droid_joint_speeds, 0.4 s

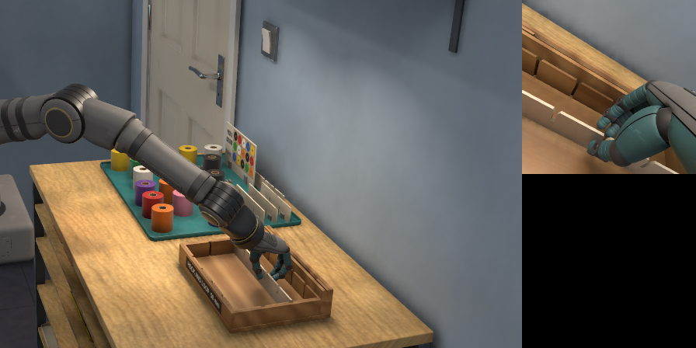R joints 47 64 9 56 39 42 -58, 574 -320 44, 7 25 -97, 99 -14 4, 15, tips 13 25 105, 17 53 106, 3 52 105. Torso joints 573. Base. Camera -69 -1665 803, 39 85 -35, 92 -39 7

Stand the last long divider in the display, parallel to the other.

[-0.16, -0.35, 0.03, 0.33, -0.01, -0.14, 0.13, 0.83, 0.000, 0.000, 0.000, 0.000, 0.000, 0.000, 0.000, 0.000, 0.000, 0.000, 0.000, 0.000, 0.000]
